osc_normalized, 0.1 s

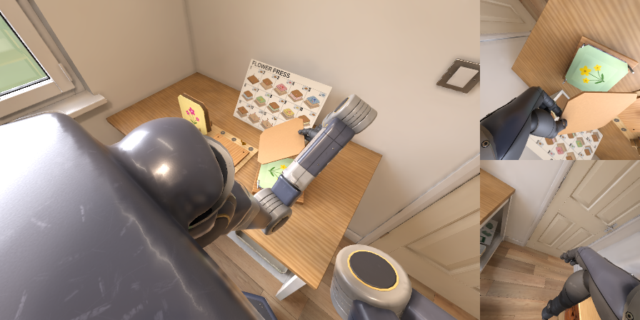R 421 -257 1054, 0 0 -100, 100 0 0, 96, tips 15 -12 123, 21 106 124, 4 106 125, -13 107 122, -28 104 102. L 521 377 1043, -3 89 -45, -52 37 77, 0, tips 15 -39 124, 16 -52 126, 7 -45 62, -10 -42 56, -22 -42 51. Base. Head 58 50. Camera 75 66 1507, 34 54 -77, 85 -53 0

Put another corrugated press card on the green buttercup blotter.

[0.000, 0.000, 0.000, 0.000, 0.000, 0.000, -1.00, 0.000, 0.000, 0.000, 0.000, 0.000, 0.000, 0.000, 0.000, 0.000, 0.000, 0.000, 0.000, 0.000, 0.000, 0.000, 0.029, -0.059, -0.063, 0.014, 0.051, -0.049, 1.00, 0.000, 0.000, 0.000, 0.000, 0.000, 0.000, 0.000, 0.000, 0.000, 0.000, 0.000, 0.000, 0.000, 0.000, 0.000, 0.000, 0.000, 0.000, 0.000, 0.000]
